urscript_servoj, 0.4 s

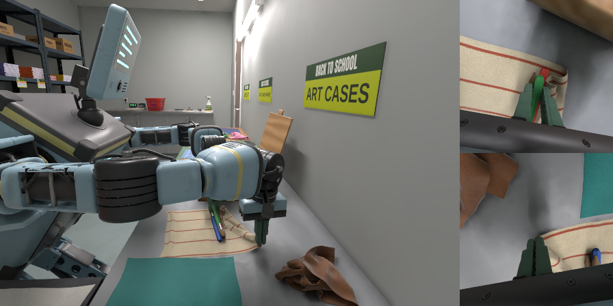R joints 134 28 -101 68 102 -84 -59, 647 -199 32, 1 5 -100, -99 -14 -1, 2. L joints 128 10 -90 85 93 -91 -6, 525 -10 30, 1 0 -100, 99 15 1, 15. Torso joints 277. Base. Camera 524 -751 398, 7 97 -23, 100 -6 2
servoj([2.3355, 0.4883, -1.7637, 1.1944, 1.7792, -1.4702, -1.0320]) # right
rq_move(250) # right
servoj([2.2407, 0.1710, -1.5681, 1.4881, 1.6187, -1.5905, -0.1001]) # left
rq_move(221) # left
set_torso([0.277])
set_base([0.000, 0.000, 0.0000])

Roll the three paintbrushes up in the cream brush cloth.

rq_move(255) # right
servoj([2.2412, 0.1653, -1.5692, 1.4786, 1.6229, -1.5977, -0.1037]) # left
rq_move(186) # left
